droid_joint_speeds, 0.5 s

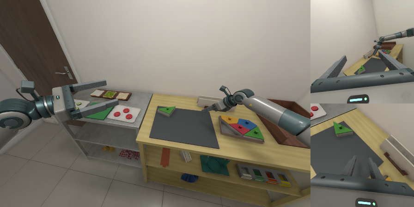R joints 67 51 -69 86 -102 54 -5, 778 -309 138, 50 36 -79, 59 -81 0, 46. L joints 12 63 8 142 -95 37 -5, 505 219 431, 63 -77 -7, -77 -62 -13, 128. Torso joints 790. Camera 141 7 668, 79 6 -61, 8 -100 0

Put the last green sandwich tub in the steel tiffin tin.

[0.10, -0.42, -0.10, -0.14, -0.27, 0.05, 0.38, 0.64, 0.00, 0.00, 0.00, 0.00, 0.00, 0.00, 0.00, 0.00, 0.000]
